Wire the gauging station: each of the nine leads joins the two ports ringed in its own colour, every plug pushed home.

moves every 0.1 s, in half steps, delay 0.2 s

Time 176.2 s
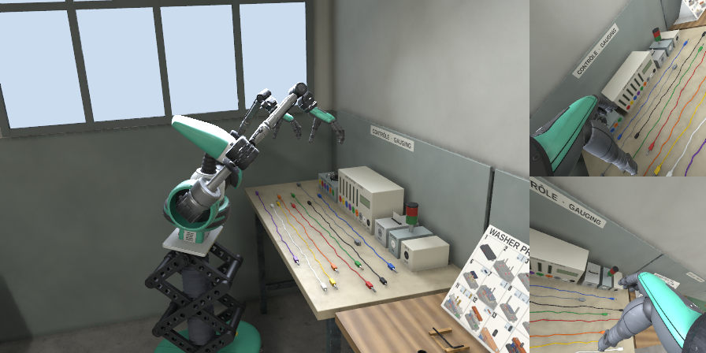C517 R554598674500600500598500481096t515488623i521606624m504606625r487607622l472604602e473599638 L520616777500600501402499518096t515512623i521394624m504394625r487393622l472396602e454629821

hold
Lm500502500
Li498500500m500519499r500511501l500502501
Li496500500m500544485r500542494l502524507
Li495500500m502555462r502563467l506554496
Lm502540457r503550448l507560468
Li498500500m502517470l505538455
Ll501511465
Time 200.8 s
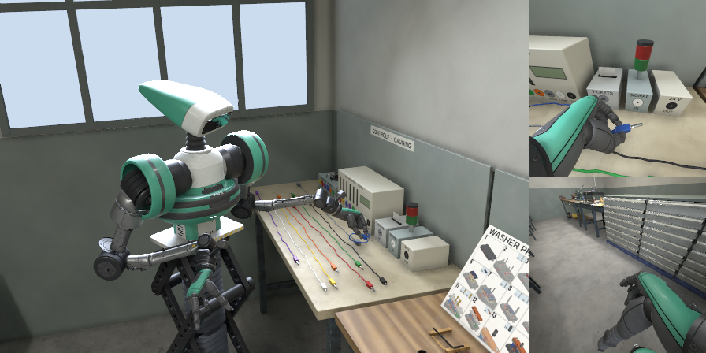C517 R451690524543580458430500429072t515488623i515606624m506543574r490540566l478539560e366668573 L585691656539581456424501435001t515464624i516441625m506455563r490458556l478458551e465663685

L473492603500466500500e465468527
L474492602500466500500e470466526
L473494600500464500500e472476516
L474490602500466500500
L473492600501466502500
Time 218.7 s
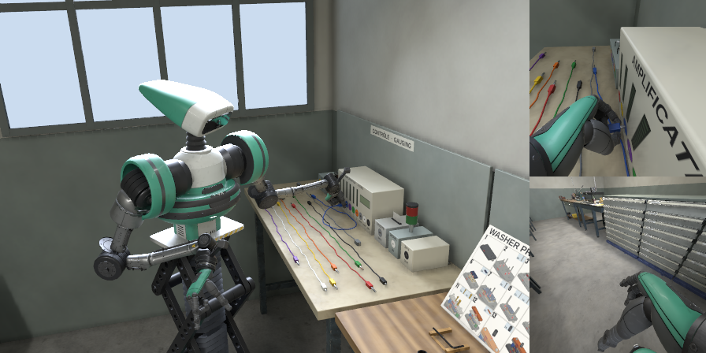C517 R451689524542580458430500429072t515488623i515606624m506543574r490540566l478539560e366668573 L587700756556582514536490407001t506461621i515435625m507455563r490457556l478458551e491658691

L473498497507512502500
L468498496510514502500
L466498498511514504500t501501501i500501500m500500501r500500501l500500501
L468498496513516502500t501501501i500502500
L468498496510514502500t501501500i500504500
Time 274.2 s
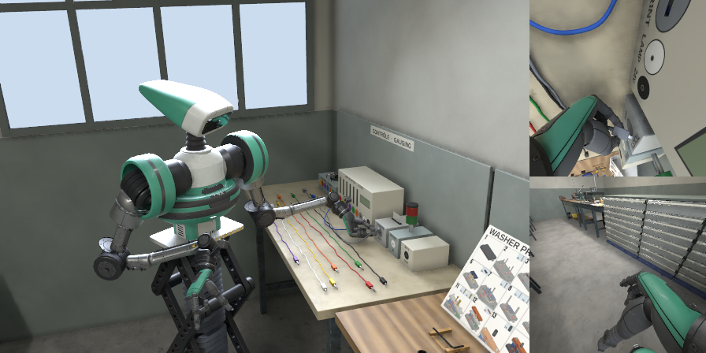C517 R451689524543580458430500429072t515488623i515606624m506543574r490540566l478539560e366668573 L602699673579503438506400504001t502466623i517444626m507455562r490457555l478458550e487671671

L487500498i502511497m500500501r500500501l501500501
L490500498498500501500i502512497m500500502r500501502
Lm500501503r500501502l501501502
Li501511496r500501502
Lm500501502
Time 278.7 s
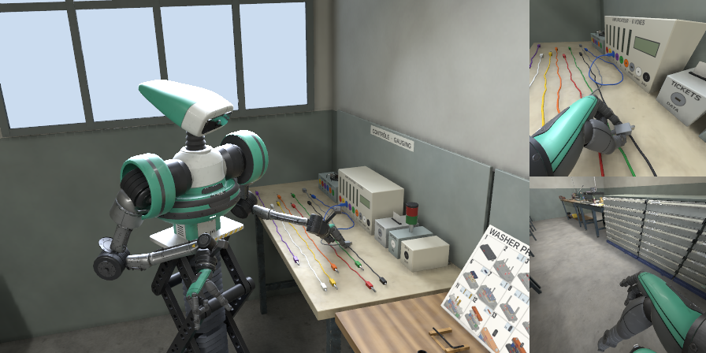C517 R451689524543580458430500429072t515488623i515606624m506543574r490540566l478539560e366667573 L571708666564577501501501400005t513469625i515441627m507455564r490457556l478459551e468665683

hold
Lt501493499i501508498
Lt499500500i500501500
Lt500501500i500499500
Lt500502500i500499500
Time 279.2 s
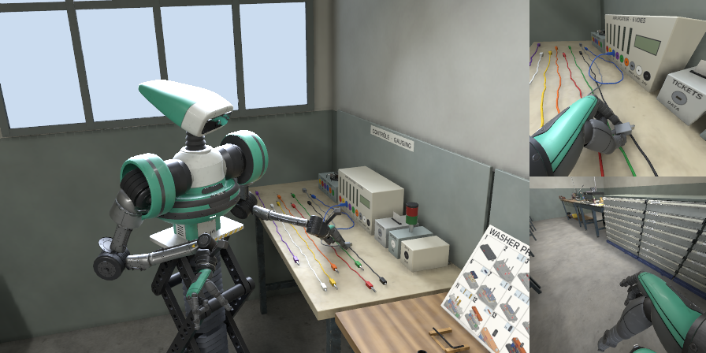C517 R451689524543580458430500429072t515488623i515606624m506543574r490540566l478539560e366668573 L571708666564577502501501400006t513469625i515440627m507455564r490457556l478459551e468665683

Lt500502499i500498499
Lt500503499i500498499
Lt500507499i499491498m500500502r500502503l500500502
Lt501509500m500501507r500503504l501502505
Lt502505500i500495499m500500505r500502507
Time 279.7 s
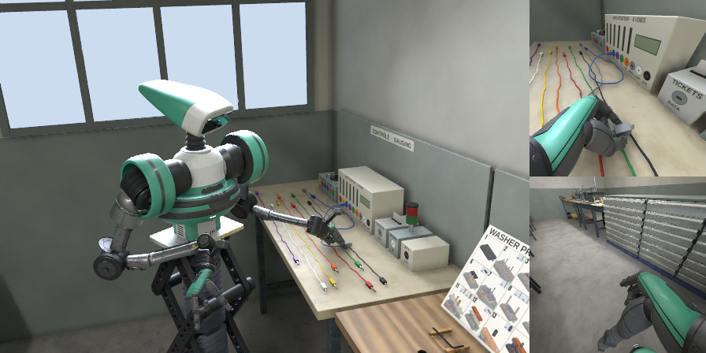C517 R451689524543580458430500429072t515488623i515606624m506543574r490540566l478539560e366668573 L571709666564577502501501400012t513473624i515436626m507455564r490457557l478459552e468665683

Lt501499500m500500502l500500502
Lt500496500i500501500m500501504r500500504l500500502
Lt500497500i500501500
Lt500498500r500500502
Li500501500m499500502l500500502
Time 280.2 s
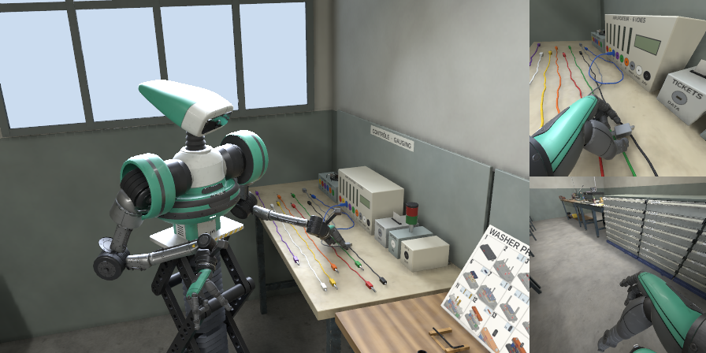C517 R451689524543580458430500429072t515488623i515606624m506543574r490540566l478539560e366668573 L571709666564577502501501400016t515475625i515431625m507457572r490460564l478461557e468665683

hold
L497500500
L494502500m500499501l501500501
L494502500500502500500
hold
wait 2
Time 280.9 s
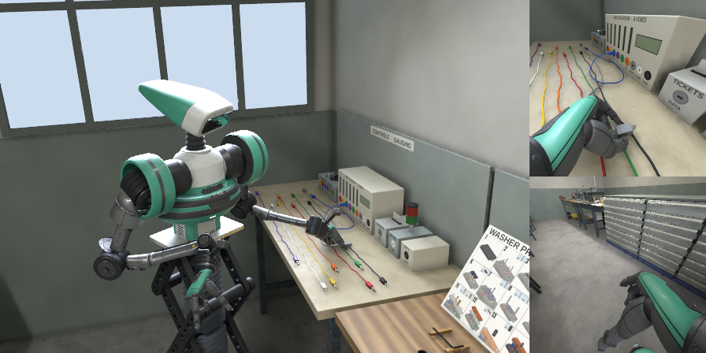C517 R451689524543580458430500429072t515488623i515606624m506543574r490540566l478539560e366668573 L570709666564577501501501400015t515474625i515432625m506456574r490460566l479461560e467665683

Lt500495500i500505500
hold
Lt500495500i500505500
Lt500495500i500505500
Lt500495500i500505500
Lt500499500i501505500
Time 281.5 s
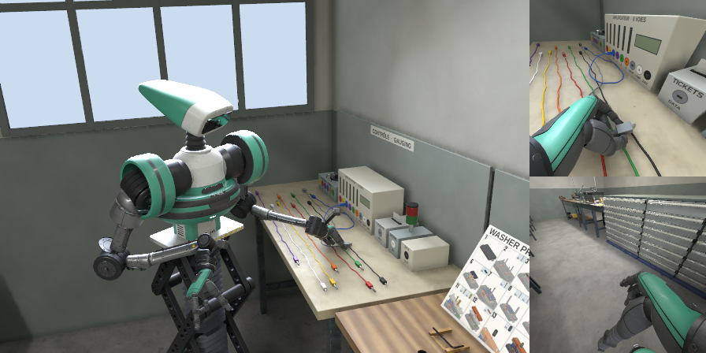C517 R451689524543580458430500429072t515488623i515606624m506543574r490540566l478539560e366668573 L570709666564577501500501400008t515470625i515437625m506456574r490460566l479461560e467665683

Lt500493498i501507498m500500499l500500499
Lt501486495i502513495m500500497r500500497l500500497
Lt502480493i503517493
Lt501486496i502511496m500500497r500500497l501500497
Lt501492498i501507498m500500497r500500497l501499498
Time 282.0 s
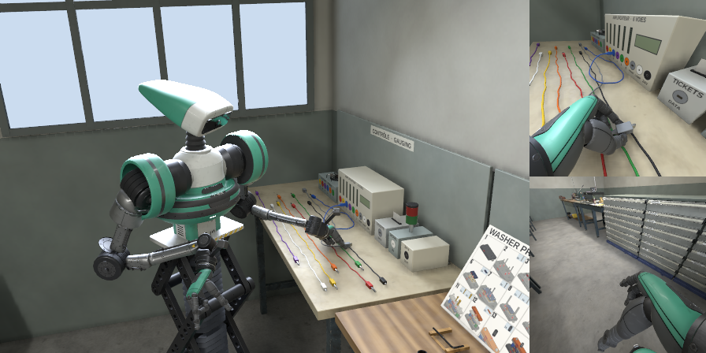C517 R451689524543580458430500429072t515488623i515606624m506543574r490540566l478539560e366668573 L570709666564577501500501400005t515468624i516440625m506456572r490460564l479461558e467665683

Lm500500497l501499498
Lm500500497r500500497l500500498
Lm500500497l500500498
Lm500500497r500499497l500500498
L500490500
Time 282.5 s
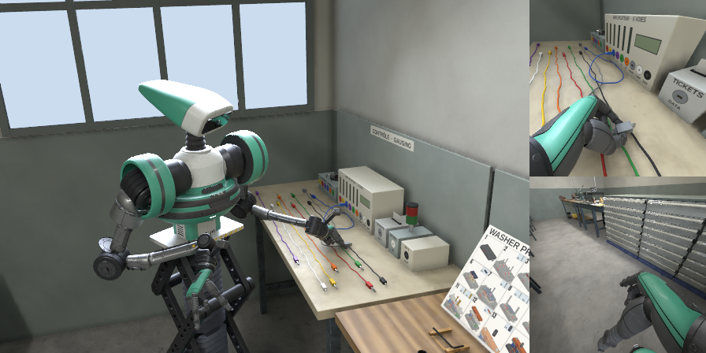C517 R451689524543580458430500429072t515488623i515606624m506543574r490540566l478539560e366668573 L570709666564577501500501400005t515467624i516439625m506456568r490460560l479460554e467665683

L499476498m500500497l500499498
L500458500494500500500r499499498
L498446501486498499500e494494508
L500448503476496497500e488494508
L504460505470496496500
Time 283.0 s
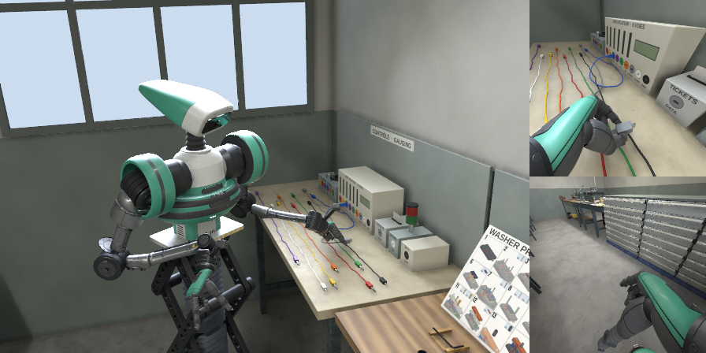C517 R451690524543580458430500429072t515488623i515606624m506543574r490540566l478539560e366668573 L570701666564576498501496400005t515467624i516439625m506456564r490458557l479459551e466664684

L507472505465496496500i501509497m500499499r500499499l500499500e485494505
L510480505462496496500e492486518
L511484506462496496500i501508498e493486519
L514484507464498495500r500499500e492494507
L515486505464496495500t501491497e490502495
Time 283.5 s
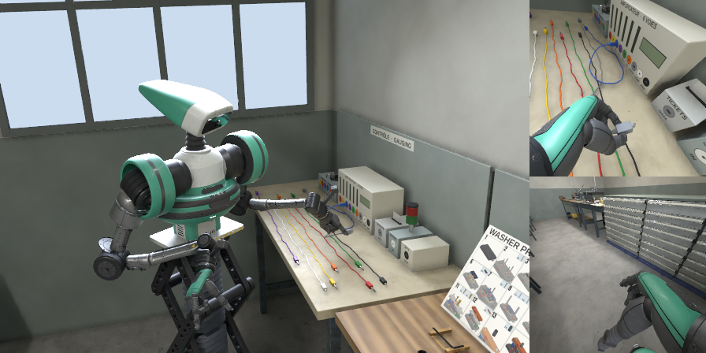C517 R451689524543580458430500429072t515488623i515606624m506543574r490540566l478539560e366668573 L571694666567572480504469405005t515468625i515439625m506455563r490458556l478458551e464663686

L515488505462496496500t500492497e494498500
L515490505462496496500e499488514
L517490507464496495500t501492498i502509497e499488517
L518492506464496495500t501493498e500496506
L518494506462496496500i501508497
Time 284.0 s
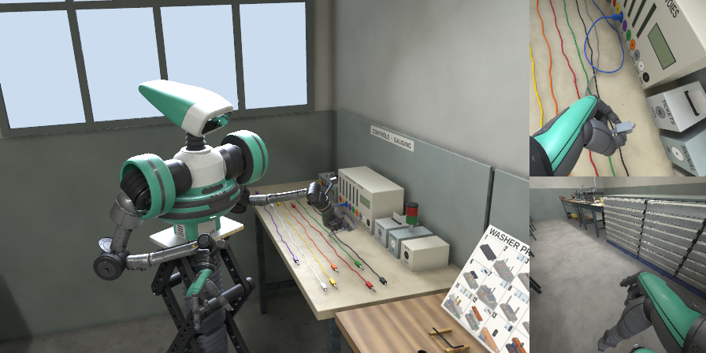C517 R451690524543580458430500429072t515488623i515606624m506543574r490540566l478539560e366668573 L576691667571557459505437423005t515467624i516439626m506455563r490457556l478458551e462660688

L517494504462498496500t501492498
L517494504464498495500e502502499
L520496504464496495500e503490513
L521500506462496496500e507490515
L521502506462496496500e507498502
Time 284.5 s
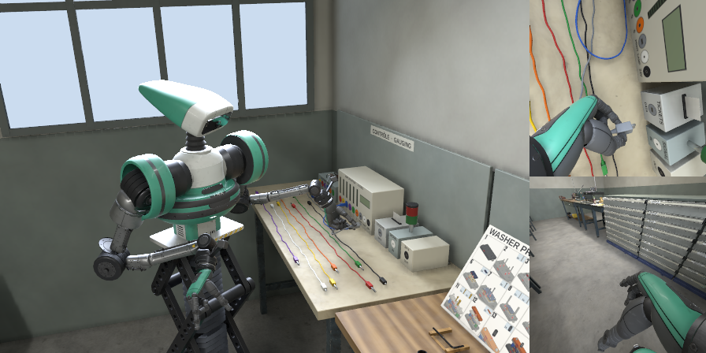C517 R451690524543580458430500429072t515488623i515606624m506543574r490540566l478539560e366668573 L581689668575538445505415448006t515468624i515439625m506455563r490457556l478458551e462661688

L518506506462496496500t501491498i501509498
L518506503464496495500t501492498i501508498
L520510504464496495500
L525516505465496496500t501492498
L532524507463496497500
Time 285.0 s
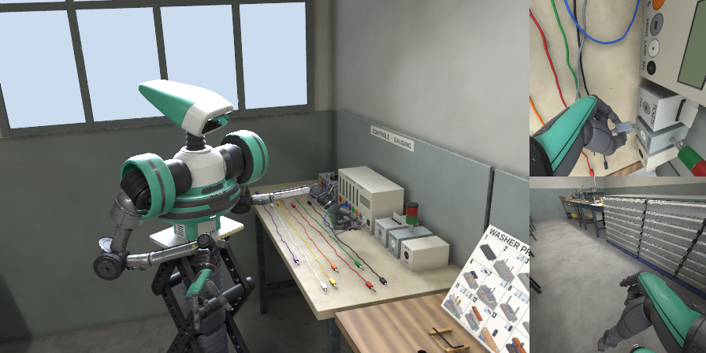C517 R451690524543580458430500429072t515488623i515606624m506543574r490540566l478539560e366668573 L586689669578515439502402479005t515467624i515439626m506455563r490457556l478458551e465662686

L538532507472498498500
L539542509486498499500
L532542507
L524532506500500500500t501490497i502511497
L514518504t501488497i502513496
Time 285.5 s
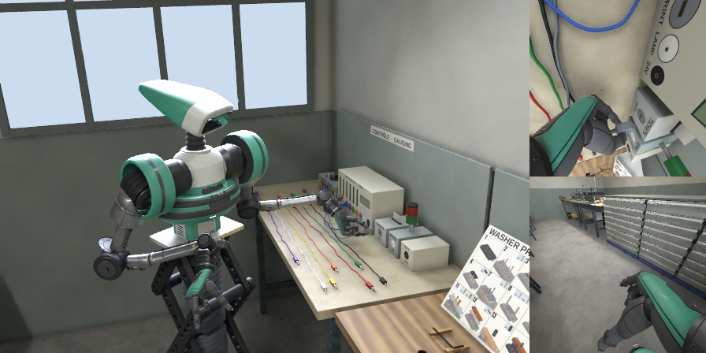C517 R451689524543580458430500429072t515488623i515606624m506543574r490540566l478539560e366668573 L595698671579502439501400499005t515467624i515439626m506455563r490457556l478458551e474666682

Lt501492498i502509497
L502502499i501509497
Lt501491498
hold
L500500500500496500500
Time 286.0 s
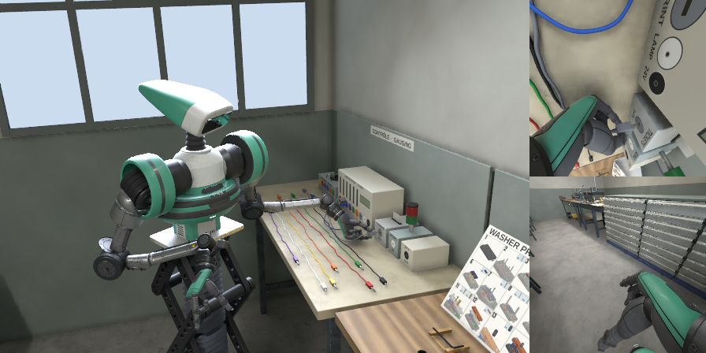C517 R451689524543580458430500429072t515488623i515606624m506543574r490540566l478539560e366668573 L597700671579502439501400499005t515467624i515439625m506455563r490457556l478458551e476666682

L504498499500488497500
L509498498502484496500
L511498498500486497500
L510500499500492500500
L507500499
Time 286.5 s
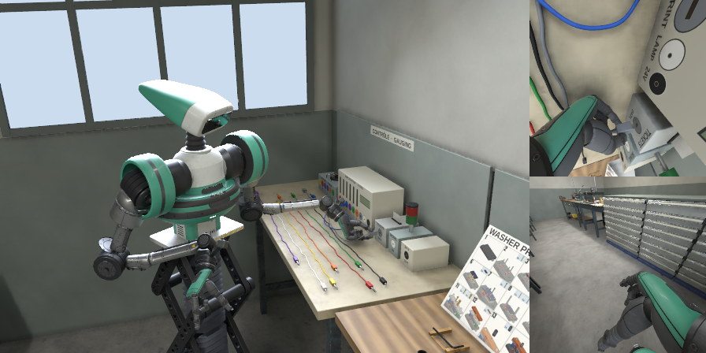C517 R451689524543580458430500429072t515488623i515606624m506543574r490540566l478539560e366668573 L599700671584500446499400498005t515467625i515439625m506455563r490457556l478458551e475668679

L504500499
L503502500
L500504500
L502504499
hold
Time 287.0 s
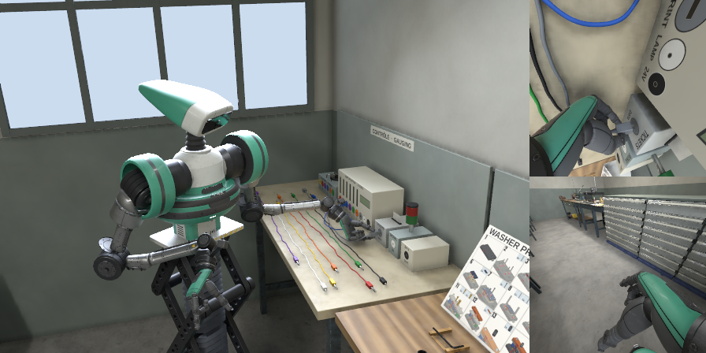C517 R451689524543580458430500429072t515488623i515606624m506543574r490540566l478539560e366668573 L600701671585501447500400498005t514467625i515439625m506455563r490457556l478458551e476668679

L503500497
L502500496500502500500
L502498496500504500500
L502498499500504500500
L503498500500506500500
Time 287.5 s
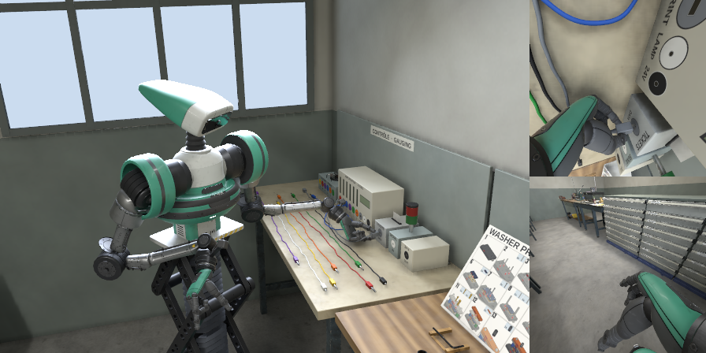C517 R451689524543580458430500429072t515488623i515606624m506543574r490540566l478539560e366668573 L600701670584501446500400498005t514467625i515439625m506455563r490457556l478458551e477668679

L503498503500510500500
L504498505500512500500
L505498506500510500500t502490497i502511497
Lt502488496i502512496
Lt502486495i502514495
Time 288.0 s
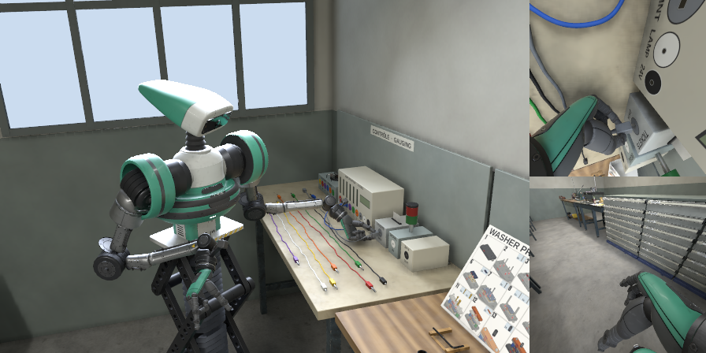C517 R451689524543580458430500429072t515488623i515606624m506543574r490540566l478539560e366668573 L601701671579501439500400498005t514467624i515439625m506455563r490457556l478458551e479667681

Lt503484495i503517495
Lt503483494i503518493
L503498503t503478492i504523491
L502496506t504477491i505524490
L502494509
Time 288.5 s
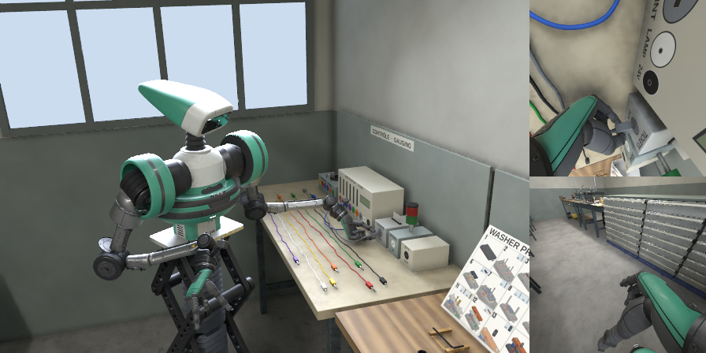C517 R451689524543580458430500429072t515488623i515606624m506543574r490540566l478539560e366668573 L601701671579501439500400498004t514466624i515439625m506455563r490457556l478458551e480667681

L504492507497500500500
L507494505496500501500t504477491
L508494503
hold
hold
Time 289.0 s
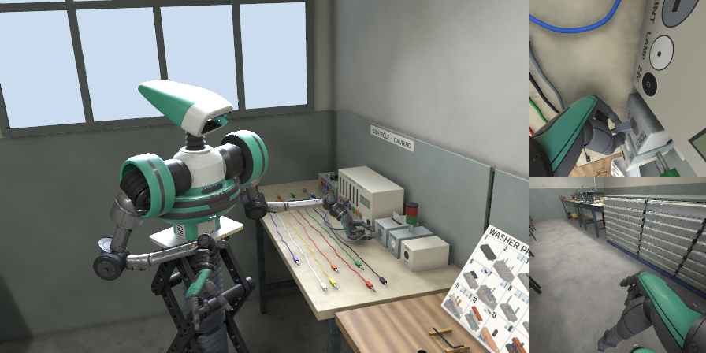C517 R451689524543580458430500429072t515488623i515606624m506543574r490540566l478539560e366668573 L600700671578501438502400500004t514465624i515439625m506455563r490457556l478458551e480666682

L511492506497498500500
L514490507494498502500t505469486i506533484
Lt506467484i507535482
Lt506466484
hold
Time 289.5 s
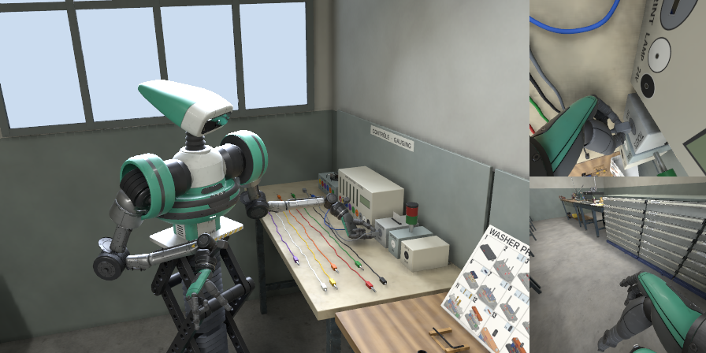C517 R451689524543580458430500429072t515488623i515606624m506543574r490540566l478539560e366668573 L601700672579501438504400503003t512465624i516438626m506455563r490457556l478458551e481666682

hold
Lt507466483i507536481
L510492502499500498500t508461479i509541477
L513492502496500501500t509458475i510544472
L515490503494498502500t509457474i510545471
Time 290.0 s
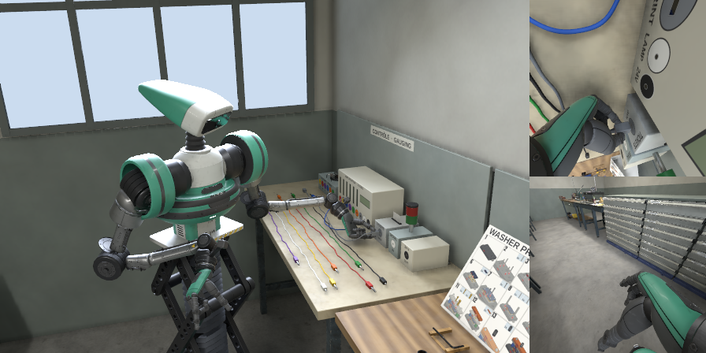C517 R451689524543580458430500429072t515488623i515606624m506543574r490540566l478539560e366668573 L601700672578501438504400503002t512464623i515438626m506455563r490457556l478458551e482666683

L514492501496498501500t510459475
hold
hold
L515488503496498501500t512460472i512554465
L518484503494498502500t513457469i514556461
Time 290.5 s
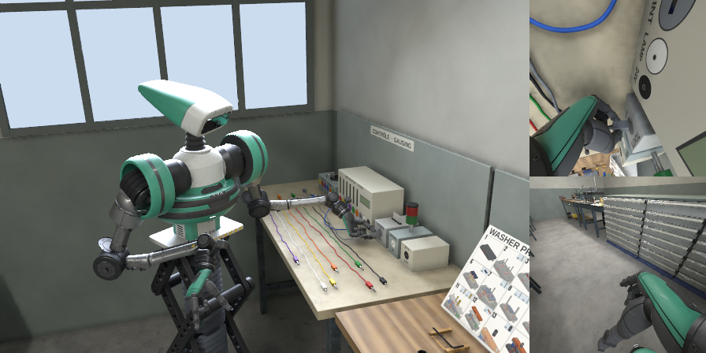C517 R451689524543580458430500429072t515488623i515606624m506543574r490540566l478539560e366668573 L602699672578501438506400506000t510458621i515433626m506455563r490457556l478458551e484665683

L518486503496498501500t514458469i514558460
Lt514461470
Lt514463471
Lt514464472
hold
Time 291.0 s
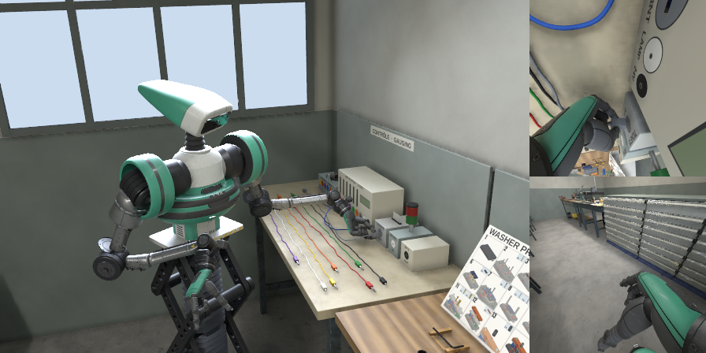C517 R451689524543580458430500429072t515488623i515606624m506543574r490540566l478539560e366668573 L603698673579502438509401508000t508450618i514426625m506455563r490457556l478458551e485665684

L511492501497500497500t515467474
L514486504496500498500
L517480504493498501500
L517480504t515469476i514566460
Lt516471478i515568459
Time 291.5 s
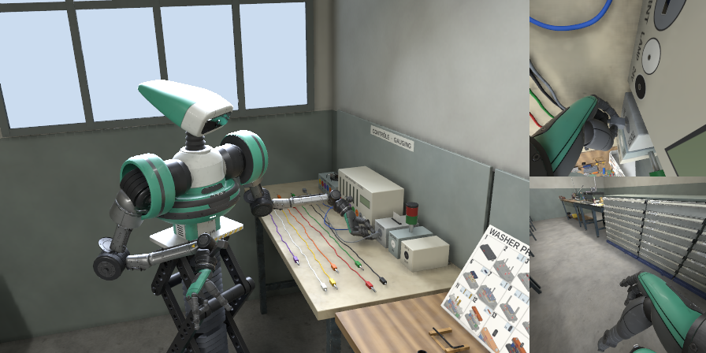C517 R451689524543580458430500429072t515488623i515606624m506543574r490540566l478539560e366668573 L604698673578503438512401510000t506446616i514422625m506454563r490457556l478458551e487664684

Lt515474480i515569458
hold
Lt514475482i514568462
L510490499t513481488i512563470m500501500r500500499l500500499
L504490499t511487493i510558477m500501499
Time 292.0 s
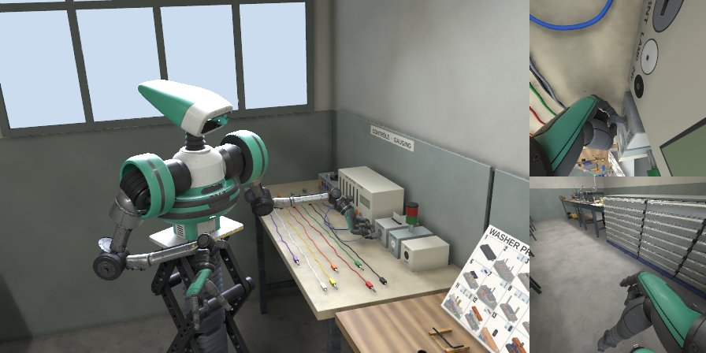C517 R451689524543580458430500429072t515488623i515606624m506543574r490540566l478539560e366668573 L604697673579503438512401511000t507444615i514421625m506454562r490457556l478458551e487664685

L502490499t510493497i508552483r500499499
L499492498t509497499i506545489
L496492498t508498500i506539491
L496490498t506497499i504535491m500500501
L497488500t504495498i498530491r500500501
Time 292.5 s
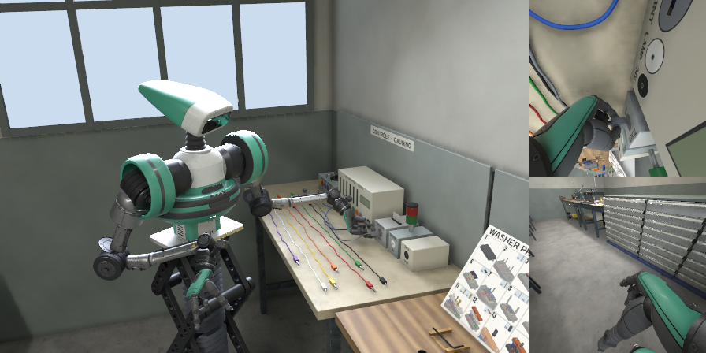C517 R451689524543580458430500429072t515488623i515606624m506543574r490540566l478539560e366668573 L602697672579503438512401511000t513454620i521428628m506455561r490456555l478458550e484664684

L494488500t503494498
L489494496t502493497i503525492
L486500496t502494498i502517495
Lt503496499i502512497l501500501
Lt503496499m500501502r500501501
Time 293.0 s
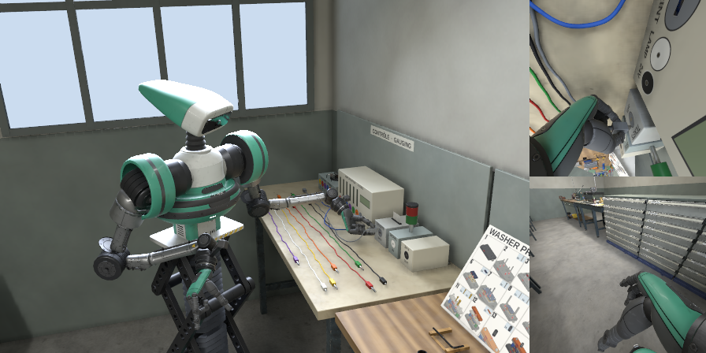C517 R451689524543580458430500429072t515488623i515606624m506543574r490540566l478539560e366667573 L600696672579501439510401512003t512464623i515436626m506455562r490457555l478458550e482665684

Lr500501502l501501502
Li501510497m500501502
Lt503493499i501511497
Lt503492498i501512496
Lm500499500r499500500
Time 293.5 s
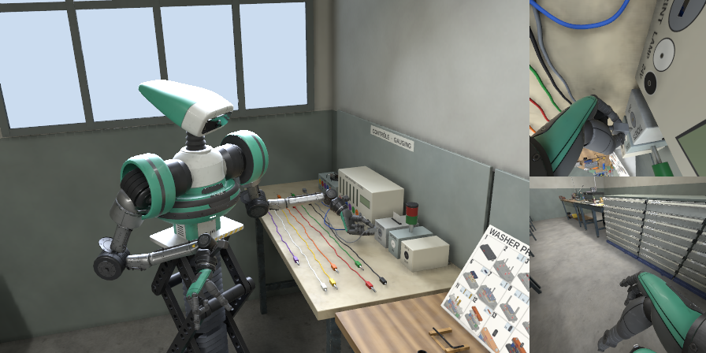C517 R451690524543580458430500429072t515488623i515606624m506543574r490540566l478539560e366668573 L600696672579501439510401512003t512465624i516437626m506456564r490458557l479459552e481665684

Li501513496m500499499l500499499
Lr500499499
hold
hold
hold
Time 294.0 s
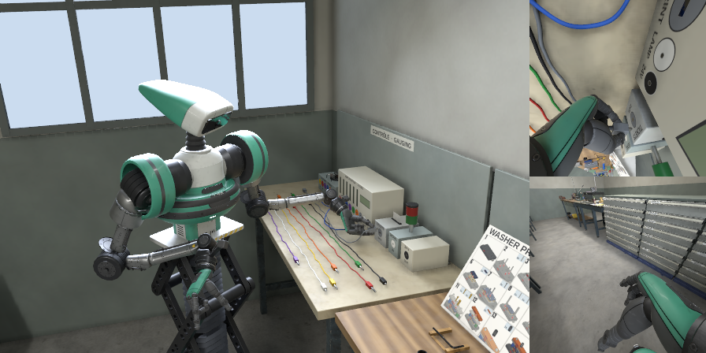C517 R451689524543580458430500429072t515488623i515606624m506543574r490540566l478539560e366668573 L599696672579501439510401512004t512465624i516437626m506455564r490457556l478458551e481665684

L483500496e484498506
L468500493503502500500
L455498491511502501500
L452494491521504500500
L459496493531504502500
L471496494537506503500
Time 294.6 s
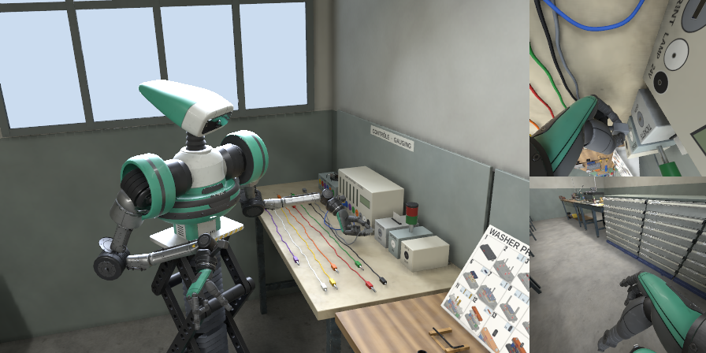C517 R451689524543580458430500429072t515488623i515606624m506543574r490540566l478539560e366668573 L593696671578504438511401506004t512465624i516437626m506455564r490457556l478458551e473664685

L480494496538506501500
L483496496538506501500
L483496496539506503500
L482494494538506504500
L483494496537506503500
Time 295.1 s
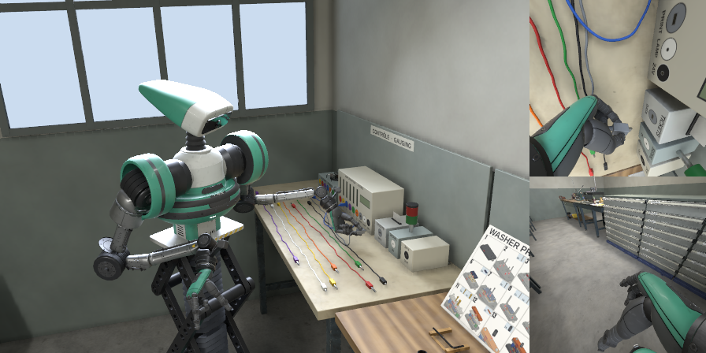C517 R451689524543580458430500429072t515488623i515606624m506543574r490540566l478539560e366668573 L586695669575526439511404474004t512465624i516437626m506455564r490457556l478458551e467660690

L483496496538506501500
L485496495539506503500
L483496493539504503500
L483496493538504501500
L482498494537506503500
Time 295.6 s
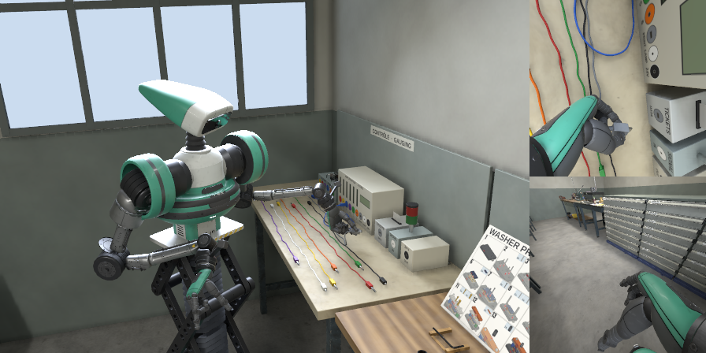C517 R451689524543580458430500429072t515488623i515606624m506543574r490540566l478539560e366668573 L581695668571547448511419442004t512465624i516437626m506455564r490457556l478458551e466657693

L483498496538506504500e509488516
L482498494539506503500e508500503
L483500493538506501500e504512489
L483504493537504503500e506510489
L485504492537504503500m500500499
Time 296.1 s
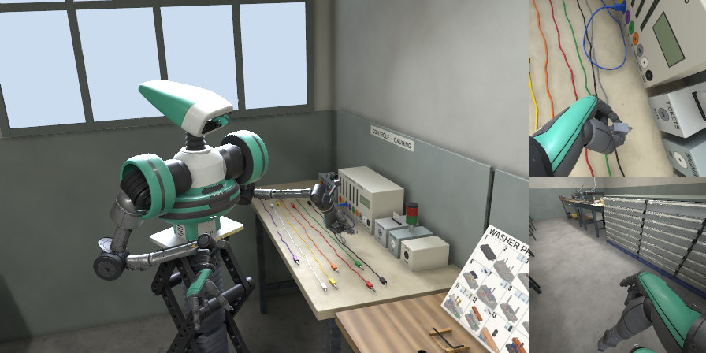C517 R451690524543580458430500429072t515488623i515606624m506543574r490540566l478539560e366668573 L576695668568564464509444417004t512465624i516437626m506455564r490457556l478458551e467657694

L486506493539506503500
L486510493539506503500
L488512495539506503500
L489518494538504501500
L491524492537504503500e531500502
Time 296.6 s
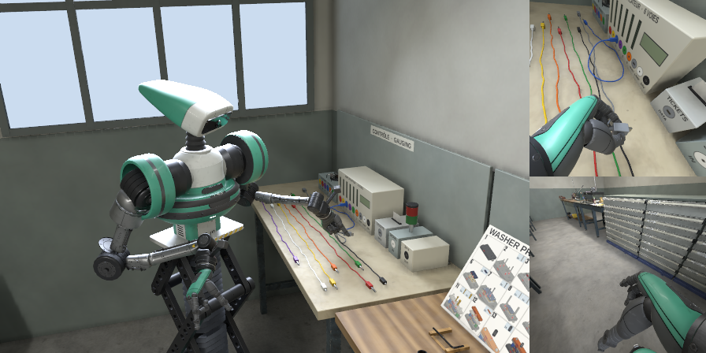C517 R451689524543580458430500429072t515488623i515606624m506543574r490540566l478539560e366668573 L572697667565574485505475403004t512465624i515437626m506455563r490457556l478458551e472656695

L493536495528504502500
L496546498520504501500e507514486
L497544500e492520478
L499532498e487518479
L500516500
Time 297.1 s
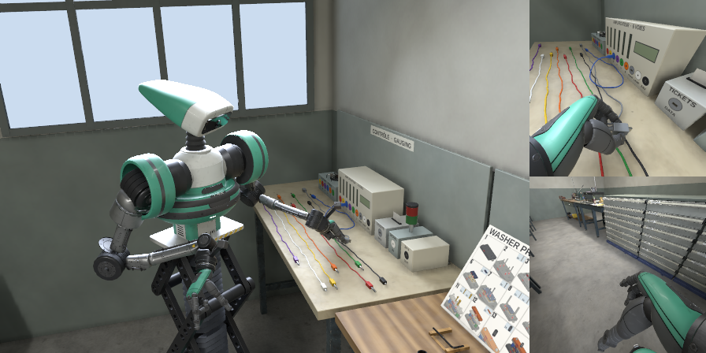C517 R451690524543580458430500429072t515488623i515606624m506543574r490540566l478539560e366668573 L570705666564577501501500400004t512465624i516437626m506455563r490457556l478458551e476657694

hold
Lt503491497
Lt502488497i502515496
Lt502488496i502515495
Lt501492498i501510497m500500502r499501502l500501501
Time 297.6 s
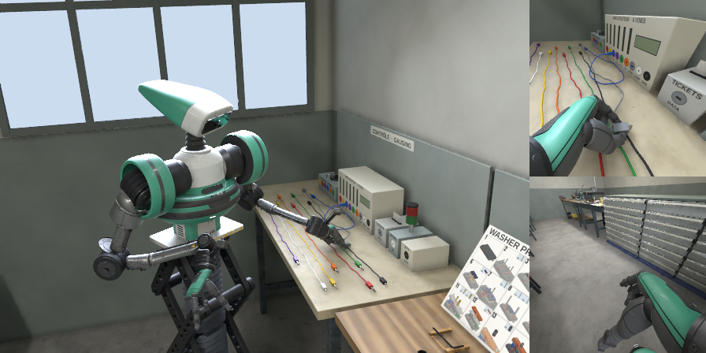C517 R451689524543580458430500429072t515488623i515606624m506543574r490540566l478539560e366668573 L570709666565576501501501400004t515466624i516438626m506455563r490457556l478458551e475660691

Lt500501499i500501498m500501507r499500504l501501502
Lt501508500i500495499m500500507r500502507l501502507
Lt501508500i500494500m500501509r500501505
Lt500507500i499494500
Lt500503500i499494501r500500502l500500502
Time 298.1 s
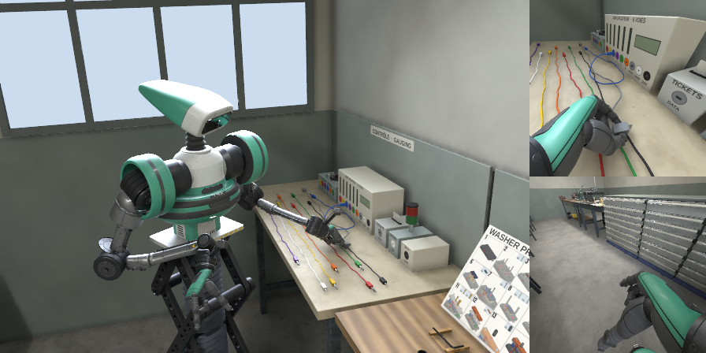C517 R451690524543580458430500429072t515488623i515606624m506543574r490540566l478539560e366668573 L570709666564577501501501400009t515471624i516436625m507456569r490459562l479460556e475660691

Lt500501500r500500502
Lt500499500i499496501
Lr500501501l500501501
Lr500501501
hold
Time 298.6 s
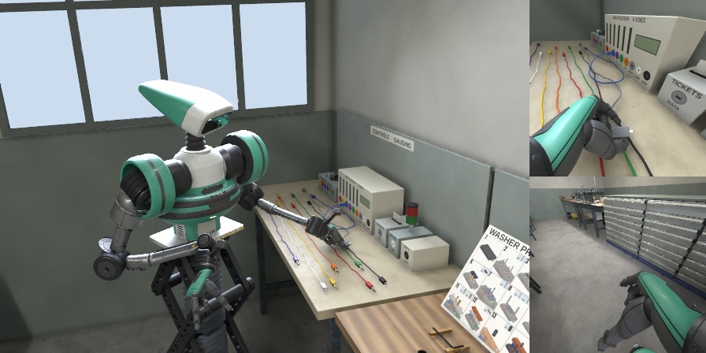C517 R451690524543580458430500429072t515488623i515606624m506543574r490540566l478539560e366668573 L570709666564577501501501400015t515475624i515432625m507457574r490459565l479460559e475660691

Li499496500r500500501
L501498502t500501500i499495500
L500486500i499494500
L497470500
L489462496i500502500
